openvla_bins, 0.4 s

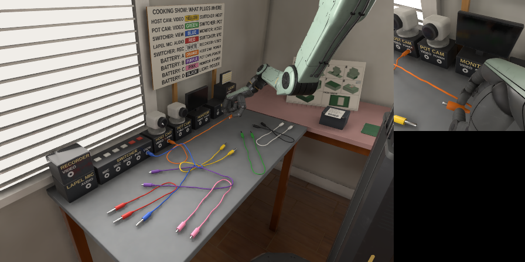R 168 -66 1230, -18 98 4, -82 -18 54, 0, tips 22 43 129, 24 67 131, 8 55 75, -14 52 67. Base. Camera 635, 1 -88 -48

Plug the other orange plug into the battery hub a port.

132 108 155 128 208 170 0 128 128 128 128 128 128 128 128 128 128 128 128 128 128 128
